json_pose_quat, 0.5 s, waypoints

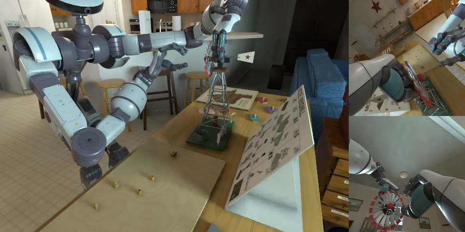R 581 199 329, 97 23 0, 6 -26 97, 38, tips 21 29 153, 34 87 154, 10 87 155. L 723 259 339, 2 -6 -100, -21 98 -6, 30, tips 21 -32 153, 30 -82 155, 6 -82 155. Camera 1108 -537 491, -56 71 -44, 79 61 -2
{"right": {"position": [0.581, 0.199, 0.329], "rotation": [0.364, 0.509, 0.490, 0.607], "gripper": 0.038, "thumb": [0.021, 0.029, 0.153], "index": [0.034, 0.087, 0.154], "middle": [0.010, 0.087, 0.155]}, "left": {"position": [0.723, 0.259, 0.339], "rotation": [0.006, -0.108, 0.994, -0.029], "gripper": 0.030, "thumb": [0.021, -0.032, 0.153], "index": [0.030, -0.082, 0.155], "middle": [0.006, -0.082, 0.155]}}

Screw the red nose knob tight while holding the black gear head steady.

{"right": {"thumb": [0.021, 0.028, 0.154], "index": [0.034, 0.087, 0.155], "middle": [0.009, 0.088, 0.155]}, "left": {"position": [0.724, 0.259, 0.351], "gripper": 0.038, "thumb": [0.021, -0.028, 0.153], "index": [0.030, -0.087, 0.155], "middle": [0.006, -0.088, 0.155]}}
